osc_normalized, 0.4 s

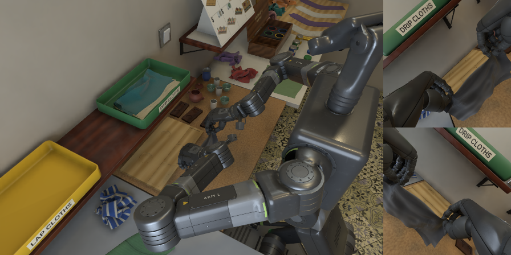R 372 -93 193, 16 5 -98, 97 18 17, 0, tips 17 49 120, 25 59 125, 4 55 123, -12 53 122, -27 55 110. L 372 86 193, 16 -6 -98, -97 19 -17, 0, tips 15 -46 122, 24 -54 126, 3 -52 124, -13 -48 121, -28 -50 109. Base. Camera 49 643 1047, 35 -60 -72, -87 -50 0

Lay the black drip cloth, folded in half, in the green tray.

[-0.172, 0.002, -0.007, -0.003, 0.024, -0.001, 1.00, 0.000, 0.000, 0.000, 0.000, 0.000, 0.000, 0.000, 0.000, 0.000, 0.000, 0.000, 0.000, 0.000, 0.000, 0.000, -0.169, -0.004, -0.013, 0.005, 0.011, 0.001, 1.00, 0.000, 0.000, 0.000, 0.000, 0.000, 0.000, 0.000, 0.000, 0.000, 0.000, 0.000, 0.000, 0.000, 0.000, 0.000, 0.000, 0.000, 0.000]
